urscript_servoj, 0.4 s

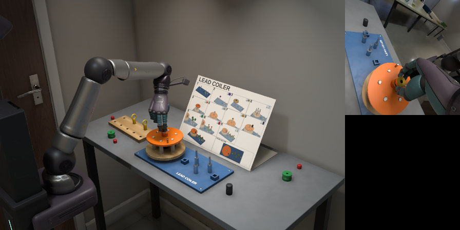R joints 6 34 13 73 -26 105 149, 511 -58 939, 0 0 -100, -78 -62 0, 22, tips 16 28 124, 24 65 126, 6 65 125, -10 42 56, -22 41 51. Torso joints 543. Base. Camera -463 -1225 1733, 59 68 -44, 74 -68 -5
servoj([0.0980, 0.5965, 0.2233, 1.2801, -0.4563, 1.8365, 2.6020])
rq_move(196)
set_thumb([0.016, 0.028, 0.124])
set_index([0.024, 0.065, 0.126])
set_middle([0.006, 0.065, 0.125])
set_ring([-0.010, 0.042, 0.056])
set_little([-0.022, 0.041, 0.051])
set_torso([0.543])
set_base([0.000, 0.000, 0.0000])

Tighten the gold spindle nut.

servoj([0.0961, 0.5899, 0.2281, 1.2908, -0.4743, 1.8250, 2.5714])
rq_move(231)
set_thumb([0.015, 0.027, 0.124])
set_index([0.024, 0.066, 0.126])
set_middle([0.007, 0.066, 0.125])
set_ring([-0.009, 0.042, 0.056])
